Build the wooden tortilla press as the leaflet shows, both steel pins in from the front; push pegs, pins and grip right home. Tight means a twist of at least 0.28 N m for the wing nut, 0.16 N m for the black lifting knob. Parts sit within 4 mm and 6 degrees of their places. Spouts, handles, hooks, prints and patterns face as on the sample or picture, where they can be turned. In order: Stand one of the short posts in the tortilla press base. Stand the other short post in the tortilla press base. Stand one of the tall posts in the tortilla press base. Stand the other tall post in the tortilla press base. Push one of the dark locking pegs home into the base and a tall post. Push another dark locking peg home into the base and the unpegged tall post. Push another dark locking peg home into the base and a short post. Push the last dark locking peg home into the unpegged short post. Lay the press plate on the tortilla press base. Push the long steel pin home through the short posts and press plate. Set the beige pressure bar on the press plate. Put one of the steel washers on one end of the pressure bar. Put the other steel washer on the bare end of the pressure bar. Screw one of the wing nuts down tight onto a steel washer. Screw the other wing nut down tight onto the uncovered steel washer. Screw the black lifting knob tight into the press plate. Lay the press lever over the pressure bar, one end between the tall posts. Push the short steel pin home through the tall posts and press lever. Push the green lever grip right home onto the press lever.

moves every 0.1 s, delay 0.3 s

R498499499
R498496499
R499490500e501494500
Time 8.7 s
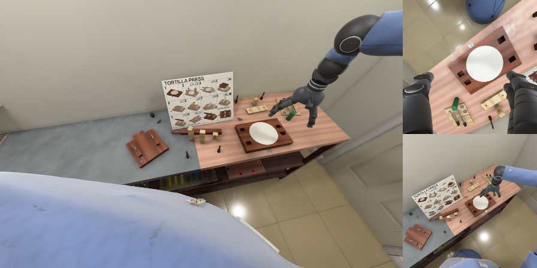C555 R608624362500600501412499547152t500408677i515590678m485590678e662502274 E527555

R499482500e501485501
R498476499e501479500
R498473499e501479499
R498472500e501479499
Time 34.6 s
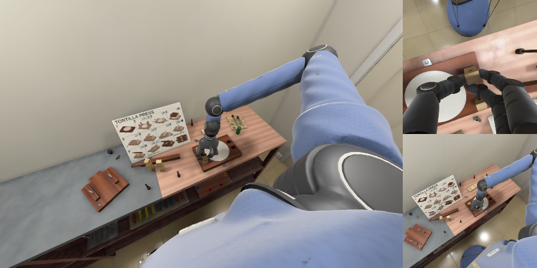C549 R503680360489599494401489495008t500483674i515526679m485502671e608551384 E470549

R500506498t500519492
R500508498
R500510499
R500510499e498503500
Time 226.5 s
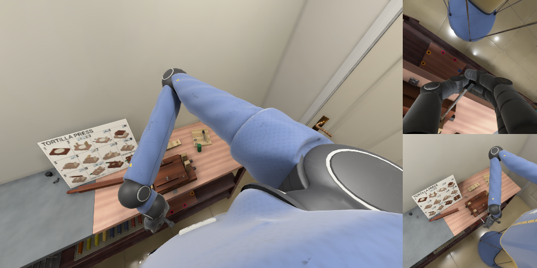C549 R444689277483599499445490417000t500488675i515498672m485518678e471568379 E470549

hold
hold
R499498499501500500500
R499498501
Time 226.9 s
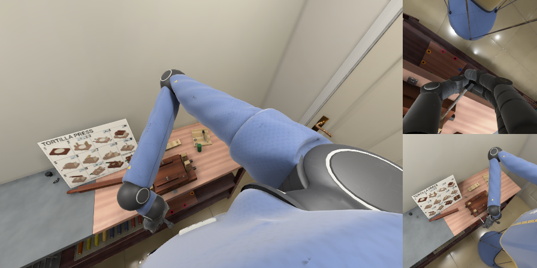C549 R443690277482598501444491418000t500488675i515498672m485518678e470569378 E470549

R499499502
R499499502
R498499502
R498499502
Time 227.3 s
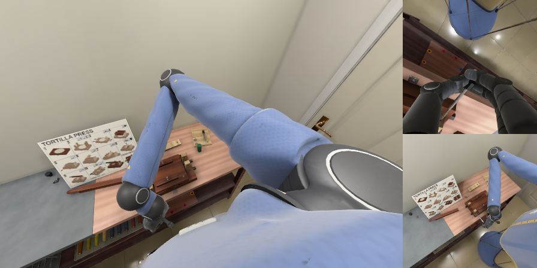C549 R443689278482598501444491418000t500488675i515498672m485518678e470568378 E470549

R497499503
R496499505
R496499507t500520491m500465482
R500499499t500525486m500471488
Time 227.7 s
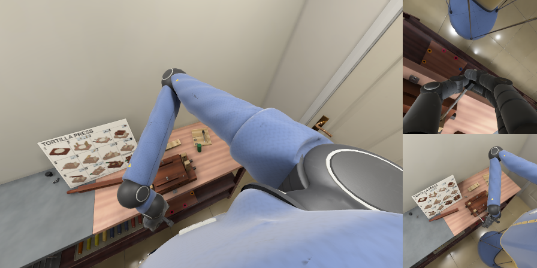C549 R442689279483598501444491417000t500488675i515498672m485518678e471568379 E470549

hold
hold
hold
Ri500492496m500468486
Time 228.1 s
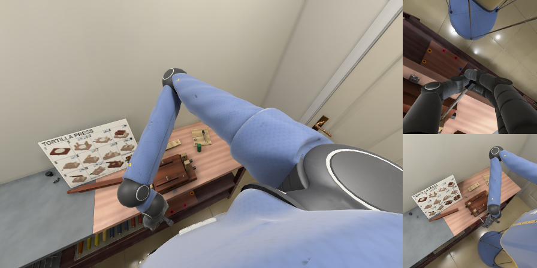C549 R442689279482598501445491417000t500489675i515499672m485519679e471568380 E470549

hold
R501499497501500500500
R503499495502501501500
R503499495
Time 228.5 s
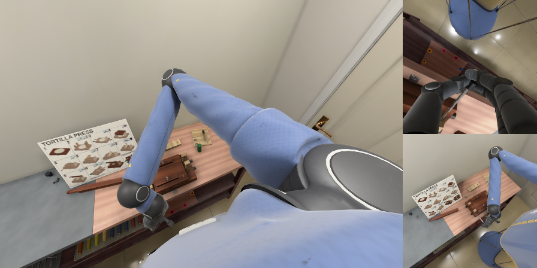C549 R442689279482598501444491417000t500490674i515499672m485520680e471568379 E470549

hold
R500498498501500500500
hold
hold
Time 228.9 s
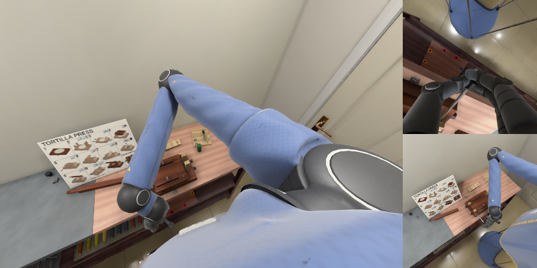C549 R444689278482598503444492418000t500490675i515499672m485520680e468569377 E470549

hold
R499499500501501500500
R498499501
R498499501501500500500
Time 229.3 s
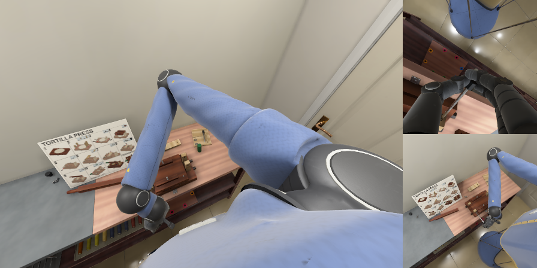C549 R444689278482598503444492418000t500490675i515499672m485520680e467568376 E470549

R498499502
R498499502
R498499502
R498499503
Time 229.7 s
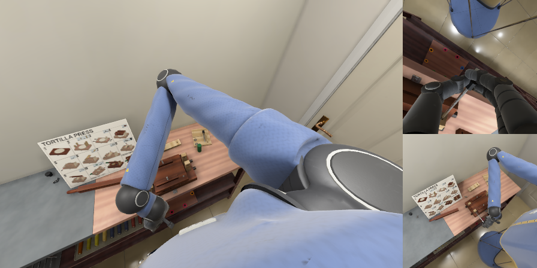C549 R443689279482598504443493418000t500490675i515499672m485520680e467568376 E470549

R498499504
R497499505
R496499505
R496499506t500523488m500467485
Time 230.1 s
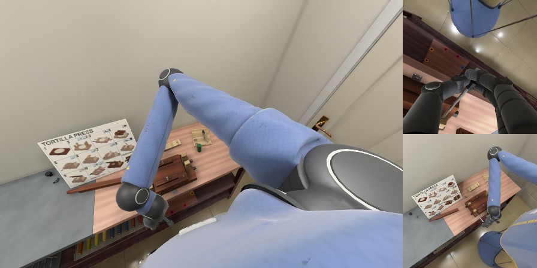C549 R442689281482598504443493418000t500490674i515499672m485520680e468568378 E470549

R500499499
hold
hold
hold
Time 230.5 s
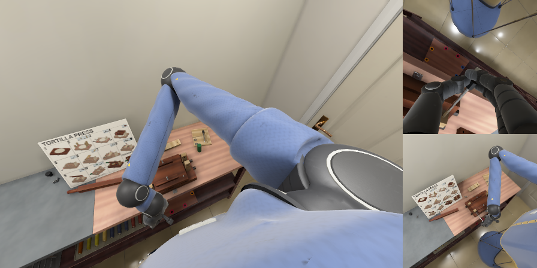C549 R442689282482598504443493418000t500491674i515499672m485520680e471567379 E470549

R500499498
hold
hold
R499499500
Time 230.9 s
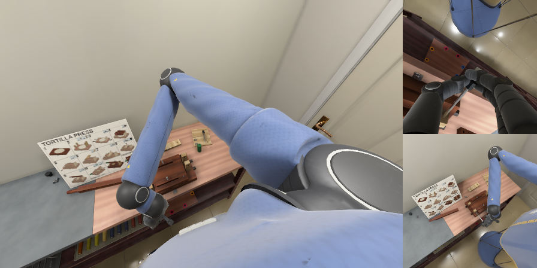C549 R442689282482598504443493418000t500490675i515499672m485520680e470567378 E470549

R498499501
R498499503
R498499505
R497499506
R496499507i500491495m500466484
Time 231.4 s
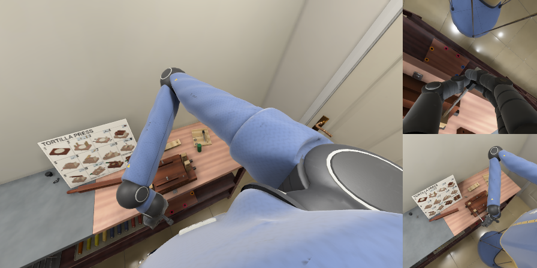C549 R442689282482598504443493418000t500490675i515499672m485520680e470567379 E470549

R496499507
R497499507
R497499507500501501500
R497499507
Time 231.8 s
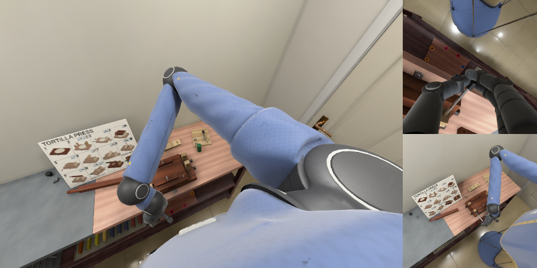C549 R441689284482598504443493418000t500491675i515499672m485520680e472567380 E470549

hold
hold
hold
R497499503501501500500
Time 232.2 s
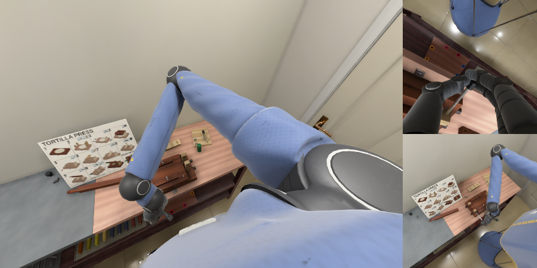C549 R441689285481598503443492418000t500491675i515499672m485520680e476567382 E470549

R495500504501502500500
R495500506502502500500
R495499507502501499500
R495499508502501498500
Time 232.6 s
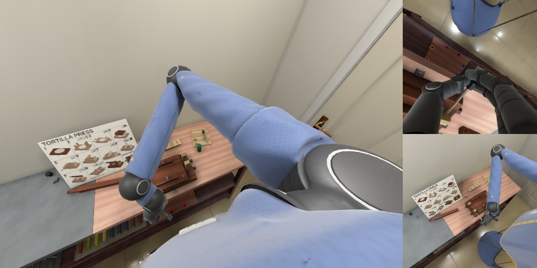C549 R440689286482598503443492418000t500491675i515499672m485520680e476567382 E470549

R495499508
R496499508501501498500
R496499508502501498500
R495498508502501498500t500522488m500465483
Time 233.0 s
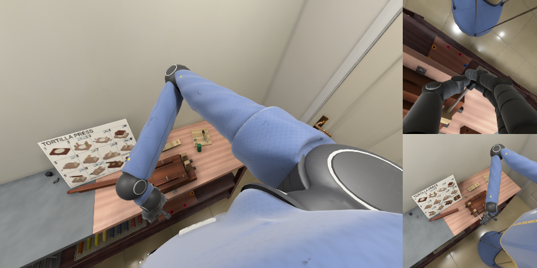C549 R439689287483598505442494419000t500491675i515499672m485520680e474566382 E470549

R495498508
R495499508502501499500
R496499508502501498500
R495498508502501498500
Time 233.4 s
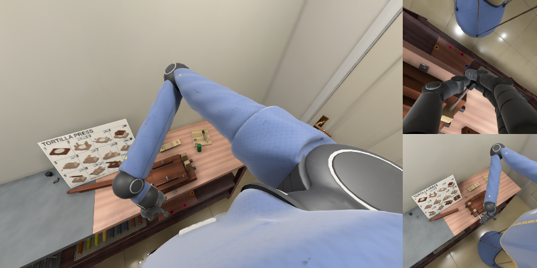C549 R438689290487599506442497419000t500491675i515499672m485520680e474564382 E470549

R495498507502501498500
R495499507
R495499508502500499500
R496499508502500498500
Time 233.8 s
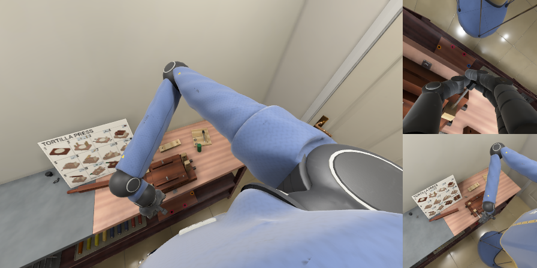C549 R437689292489599507442500419000t500491675i515499672m485520680e473563381 E470549

R496499508502501498500e499494500
R495499508502501498500e499493501
R495498507e501495501
R495498508e503495501
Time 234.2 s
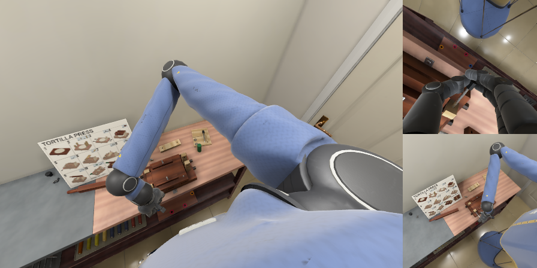C549 R436689294492599508442502418000t500491675i515499672m485520680e472561381 E470549

R496499508502501499500e502496503
R496499508e503497503
R495499508e505497504
R495499508
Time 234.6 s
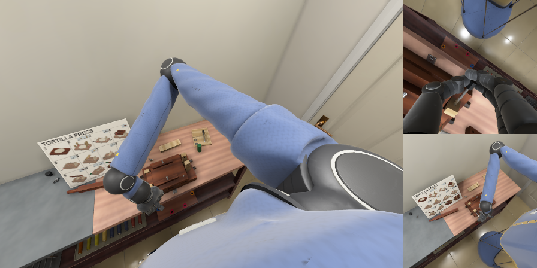C549 R435689296494599510442504419000t500491675i515499672m485520680e471559381 E470549

R496499508t500521489m500464483
R496498508
R496499507
R496499508
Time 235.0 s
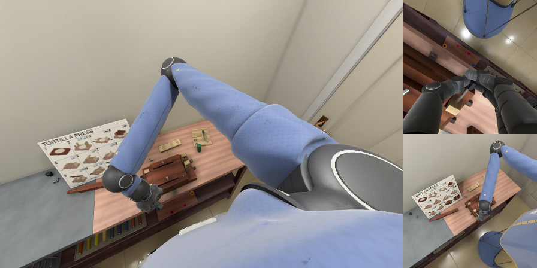C549 R434689299495599510442505419000t500491675i515499672m485520680e472559381 E470549

R496499508
R496499508
R496499508
R496499508
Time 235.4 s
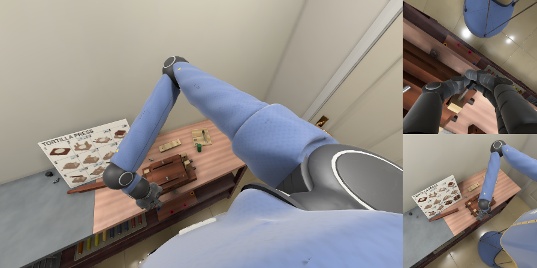C549 R433689301495599510442505419000t500490675i515499672m485520680e474558382 E470549

R496499508
R496499508
R496499508
R496499509t500524486m500468486
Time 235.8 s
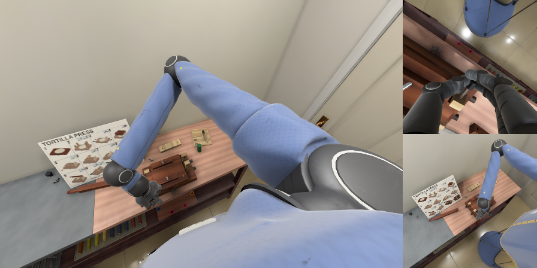C549 R432689303495599510442505419000t500490675i515499672m485520680e475558383 E470549

R495499510
R499499499500500500500
R499499498
hold
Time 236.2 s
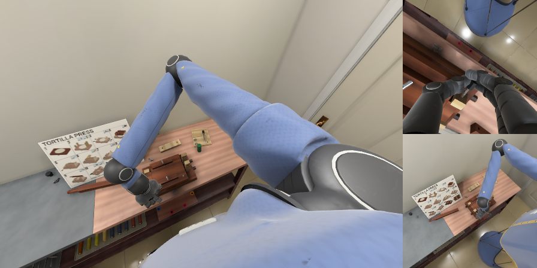C549 R432689304495599510442505419000t500492674i515500672m485521680e476558384 E470549

R500499499501500500500
hold
hold
hold
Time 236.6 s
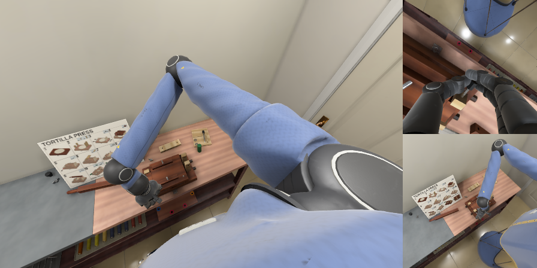C549 R432689303495599510442505419000t500492674i515500672m485521680e477558383 E470549

Rt500518490i500493496m500474490
Rt500506497i500497499m500491498
Rt500499500i500501500m500501500
Rt500498500i500502500m500502500
Rt500497500i500503500m500503499
Rt500496500i500504500m500503499
Rt500488501i500514503m500504498
Rt500485502i500516505m500501498
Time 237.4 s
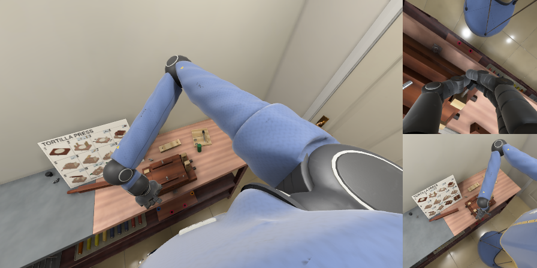C549 R432689303495599510442505419000t500490674i515501672m485524681e476558383 E470549

Rt500483503i500514504m500497498
Rt500484504i500509503m500495499
R500500501t500484504m500496500
R503500495500501500500t500484504
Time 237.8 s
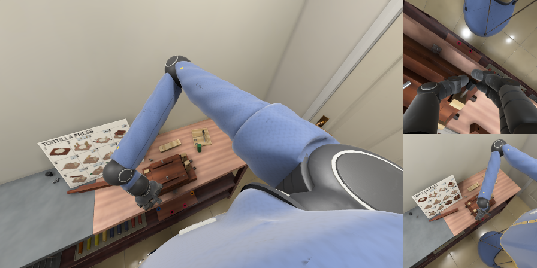C549 R432689303495599510442505419011t500486673i515512675m485527679e476558383 E470549

R507500489500503500500t500485504
R507500489498511500500t500491503
R505499491496520500500t500506500
R505498494496524500500t500510499e512504507
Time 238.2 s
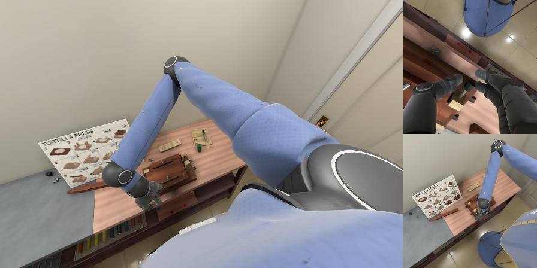C549 R433689301495599510440505420029t500470677i515521678m485522678e475558382 E470549

R505498495496525500500
R504498495496524499500t500505499
R503498496496521499500t500502499
R502499497497516499500
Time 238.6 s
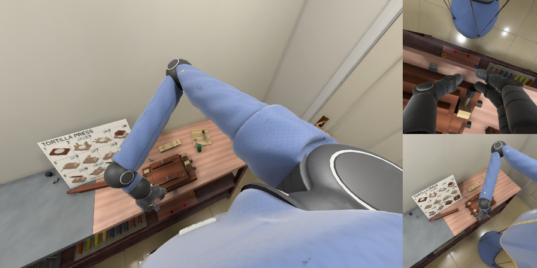C549 R436689298497600506419501441025t500474678i515521678m485522678e476561383 E470549

R502499497498511499500
hold
R500499499500501500500
hold
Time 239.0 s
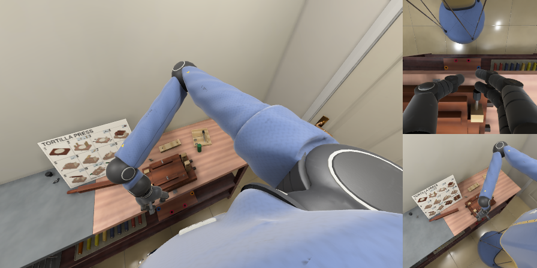C549 R437689297500600501406500467022t500477677i515521678m485522678e481564385 E470549

hold
R497499502
R496498506500499500500
R496498508
R495499509
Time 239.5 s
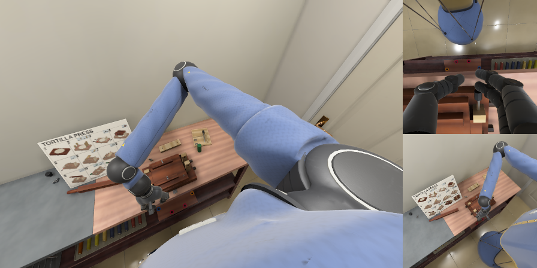C549 R437689297500600500405500470022t500477677i515521678m485522678e482564385 E470549

R494500512
R493500514
R493499514e510495506
R493499514e509495505
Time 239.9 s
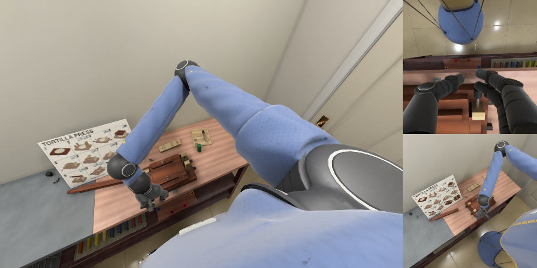C549 R436688299500600500405500468022t500477677i515521678m485521678e484564387 E470549

R494499513e509496505
R495499511e507495504
R496499509
R495499508
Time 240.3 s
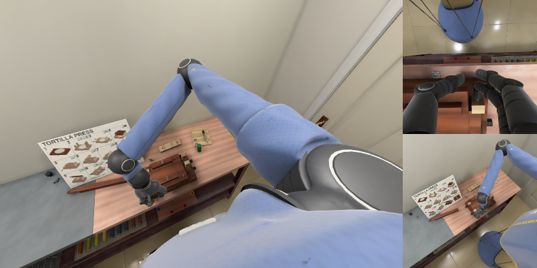C549 R434688304500600500405500468022t500477677i515521678m485521678e487563388 E470549

R495500509
Rm500501500
Rm500502500
hold
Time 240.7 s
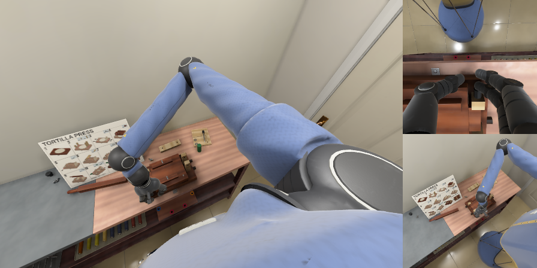C549 R433688306500600500406500467021t500477677i515521678m485521678e487561389 E470549

R496499507
R498498501501502500500m500503500
R500496495500500500500
R496487492
R493478491m500502501
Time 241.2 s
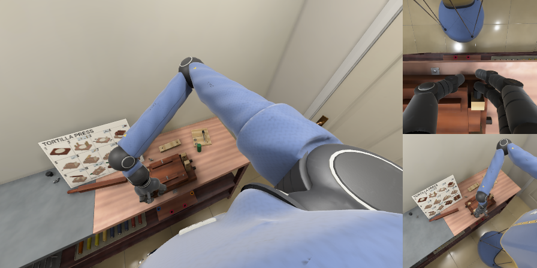C549 R433688306500600499406500466021t500477677i515521678m485520678e487562390 E470549

R493479491m500501501e492482498
R494484494m500499500e492479497
R497492497e496486498
Re501493501
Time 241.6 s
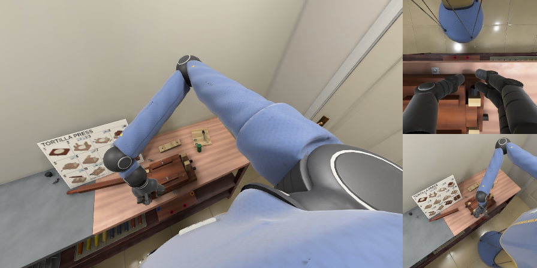C549 R432683303500600499406500466022t500477677i515521678m485523678e485559387 E470549

R500500499m500499500
hold
R500498500500499500500t500495500i500506500m500504500
R500493508500495500500t500487500i500514500m500513500
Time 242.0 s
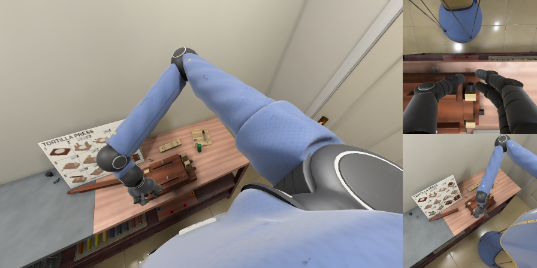C549 R430680302500600500406500466022t500477677i515521678m485522678e482552387 E470549

R501488518500490500500t500480500i500521500m500520500
R502482529500485500500
R503478538500480500500
R504477542500478500500
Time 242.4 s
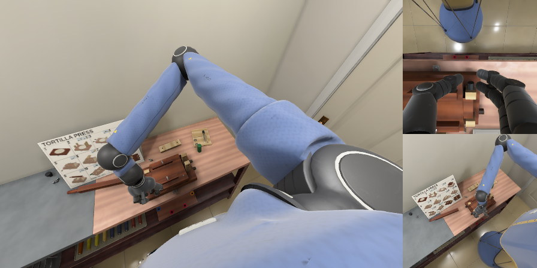C549 R430679304500600499407500463032t500471677i515526678m485526678e484551387 E470549

R503478544500477500500e538472511
R502482545500476500500e535475508
R502486547500475500500e536481508
R503490548500475500500e535486507
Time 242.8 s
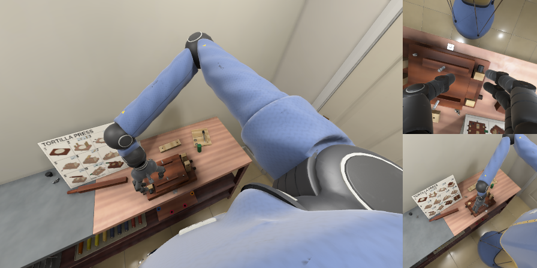C549 R432670320500600499421499438064t500456677i515542678m485542678e498541393 E470549

R503495549501475500500e531489506
R504499548501475500500e526492504
R503501548500475500500e523493503
R503507548500475500500
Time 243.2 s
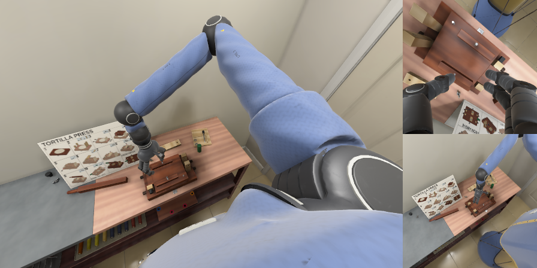C549 R433664342500600499450499413064t500456677i515543678m485542678e514531396 E470549

R503512546501475500500
R503518544501476501500
R503523542501478501500e506510502
R504527539501479500500e502511502
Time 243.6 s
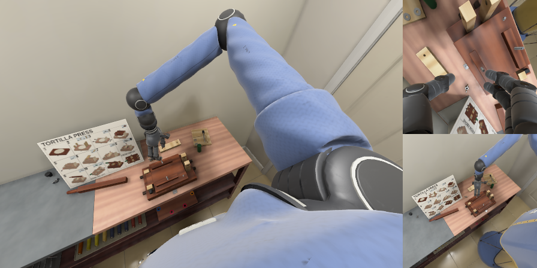C549 R435665364500600499487499401064t500456677i515543678m485542678e524528397 E470549

R502528536501480500500e500514502
R502527532501482501500e497514501
R502525527501485501500e497514501
R501520519501490501500e501522502
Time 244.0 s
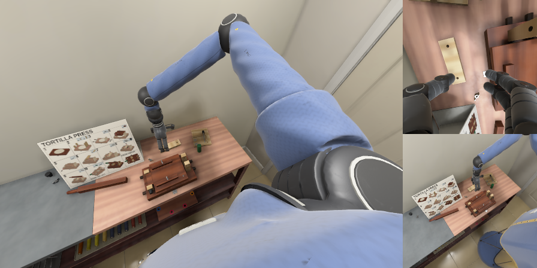C549 R437676384500600499522499402064t500456677i515543678m485542678e527531398 E470549

R500515510501494501500e507525503
R500507504501497500500e505518502
R500501500501499500500
hold
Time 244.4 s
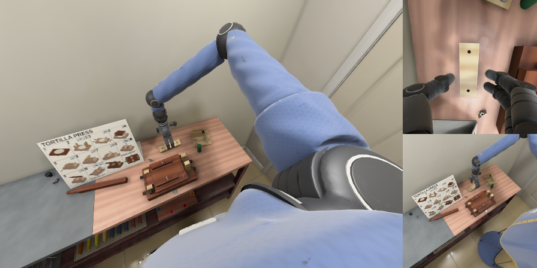C549 R438686396500600499542499409064t500456677i515543678m485542678e527538398 E470549

hold
hold
R500507496
R499516493500501500500
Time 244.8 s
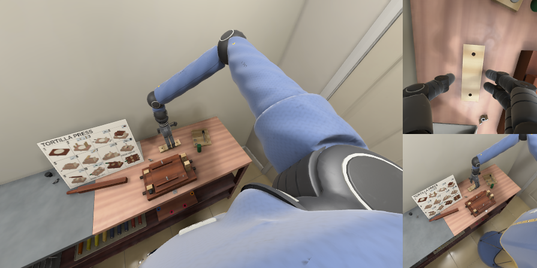C549 R438690398500600500546500411064t500456677i515543678m485542678e528542399 E470549

R499519494
R499516497
R500509498
hold
